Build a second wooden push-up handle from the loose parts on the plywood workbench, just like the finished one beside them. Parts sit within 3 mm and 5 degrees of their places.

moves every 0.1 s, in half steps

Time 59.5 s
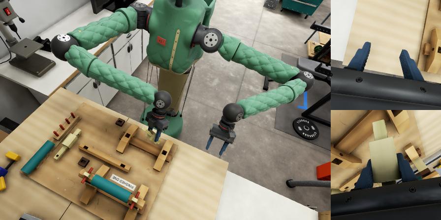C556 R505712348485587454572478434042e400641426 L578708332478582447408500539058e700664424

R557500473487478529500
R548502476489478529500
R542502480489478529500
R534506481489478529500
R527508487489478527500
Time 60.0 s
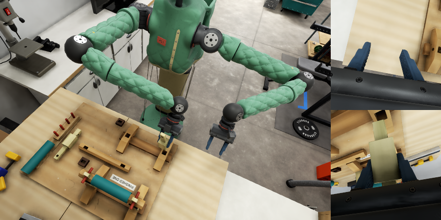C556 R517714341473577442587493451042e419634418 L578708332478582447408500539058e700665424

R517518494492484519500
R508526499495492510500
R502522502498496504500
hold
hold
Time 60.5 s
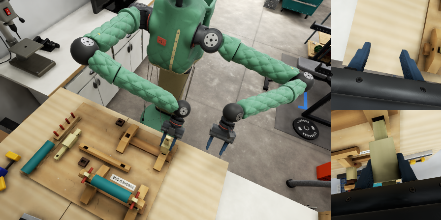C556 R520719339471571436591500458042e424634415 L578708332478582447408500539058e700665423

hold
hold
hold
hold
hold
hold
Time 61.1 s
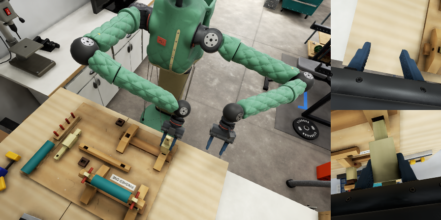C556 R520719339471571436591500458042e424634415 L578708332478582447408500539058e700665424

R498504504498500502500
R498510504496498502500
R500512504
R498508504
R498506504
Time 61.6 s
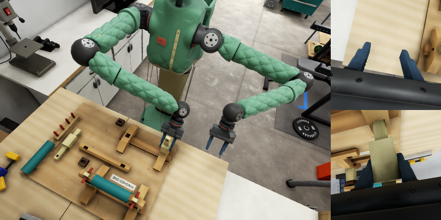C556 R520722339471570435591500459042e425635415 L578708332477582447408500539058e700665424

R498504504
R500502504
hold
hold
hold
R498510502
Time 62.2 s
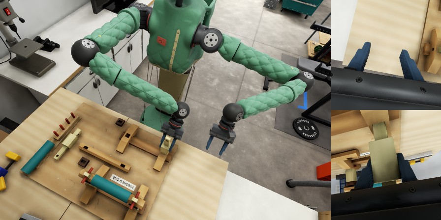C556 R520723339471570435591500459042e425636415 L578708332478582447408500539058e700665424

R498524504
R498528504500498500500
R500522504
R500514504
R500508504
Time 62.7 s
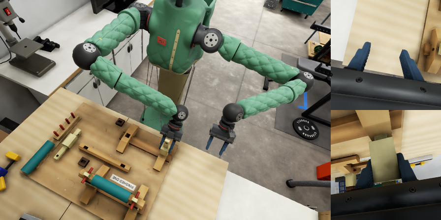C556 R520729339472570435592500460042e425640414 L578708332478582447408500539058e700665424

R498502504
R498502504
hold
R500500504
hold
